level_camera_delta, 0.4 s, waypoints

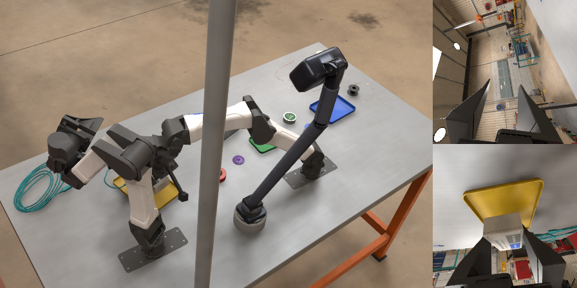R -118 1163 971, -38 86 34, -66 0 -75, 60. L -300 1024 1064, 22 -5 97, -42 90 14, 57. Camera 1227, 4 71 70, 100 -6 0

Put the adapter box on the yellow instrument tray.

R499506501500500500490 L500500500500500500500
